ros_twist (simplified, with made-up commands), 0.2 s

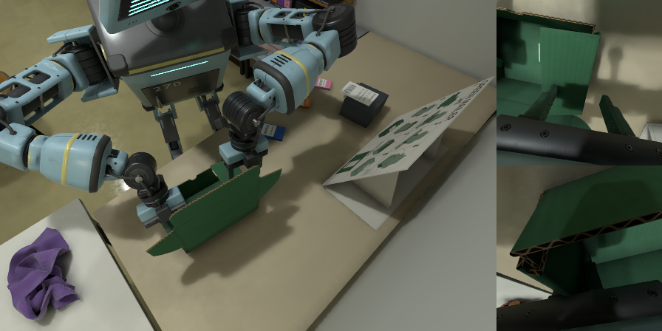R 577 -149 26, 48 9 -87, -17 98 1, 15. L 524 66 110, 11 -8 -99, -15 98 -10, 70. Base. Camera 885 -44 714, -53 18 -83, 36 93 -3

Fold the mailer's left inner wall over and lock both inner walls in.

right_twist: {linear: {x: -0.001, y: -0.005, z: 0.007}, angular: {x: 0.00, y: 0.00, z: 0.00}}
right_gripper: {position: 0.014}
left_twist: {linear: {x: 0.000, y: 0.000, z: 0.000}, angular: {x: 0.00, y: 0.00, z: 0.00}}
left_gripper: {position: 0.070}
cmd_vel: {linear: {x: 0.000, y: 0.000}, angular: {z: 0.00}}
